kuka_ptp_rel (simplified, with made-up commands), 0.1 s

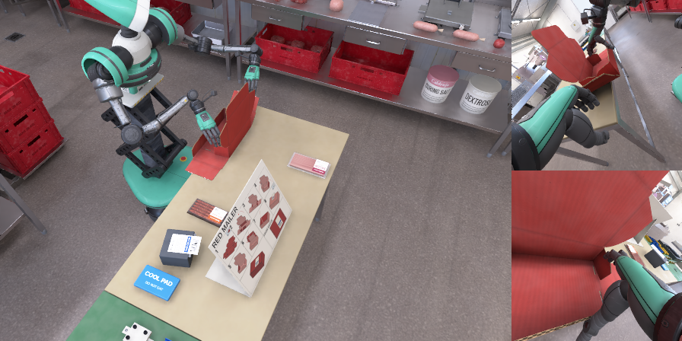R joints 42 24 -55 111 -1 -104 84, 500 -87 857, 14 1 -99, 83 -54 11, 96, tips 15 -36 106, 21 130 107, 5 131 107, -13 131 104, -31 125 83. L joints 30 43 -7 81 93 -88 -73, 501 294 867, 6 -25 -97, -22 94 -26, 55, tips 15 -12 124, 21 -81 125, 4 -82 125, -13 -83 122, -28 -84 109. Torso joints 248. Base. Camera 1221 -1162 2119, -27 59 -77, 90 43 1

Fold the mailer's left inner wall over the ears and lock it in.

R: SET_thumb({thumb_x 0.5, thumb_y -0.8, thumb_z -1.3})
R: SET_middle({middle_x -0.8, middle_y -1.5, middle_z 0.2})
L: GRIP(54.9)
